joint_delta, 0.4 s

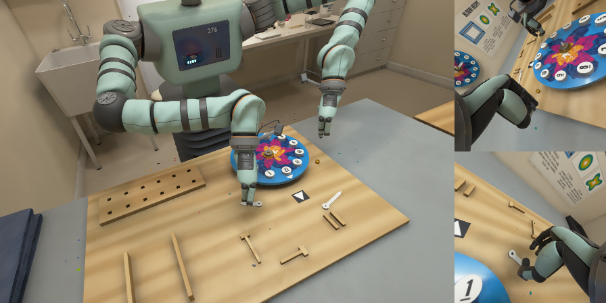R joints 79 33 -70 90 78 -118 142, 577 -81 43, 0 0 -100, 85 -53 0, 12, tips 14 22 91, 14 57 92, 5 36 62. L joints 106 76 -115 119 66 -28 53, 491 193 68, 0 0 -100, -77 64 0, 0, tips 18 -37 68, 15 -41 105, 5 -37 63. Torso joints 201. Base. Camera 915 -239 480, -74 25 -62, 40 91 -10

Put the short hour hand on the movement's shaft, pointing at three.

R490494495490482514494501t500499500i500500500m500500499 L499500500499500500500500t500500500i500500500m500500500 B500500500
